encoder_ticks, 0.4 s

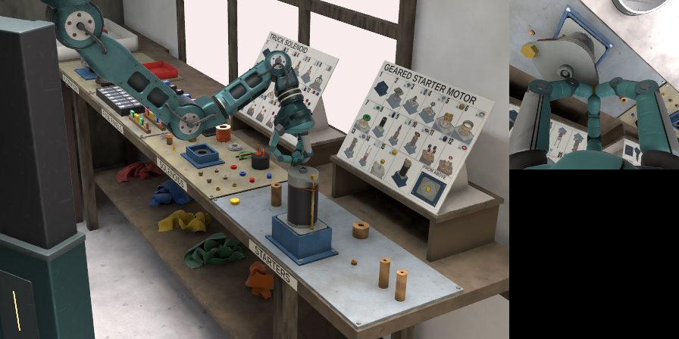R joints 34 37 82 -40 -105 -116, 452 -330 214, 1 1 -100, 40 92 1, 6, tips 0 -12 137, 10 6 136, -10 6 136. Torso joints 827. Base. Camera -1070 -1146 951, 78 48 -40, 52 -85 0
2433,2465,2981,1590,850,728,6,0,-12,137,10,6,136,-10,6,136,827,0,0,2048

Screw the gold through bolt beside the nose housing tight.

2491,2379,3144,1905,1055,182,10,0,-12,136,11,6,137,-13,8,140,827,0,0,2048
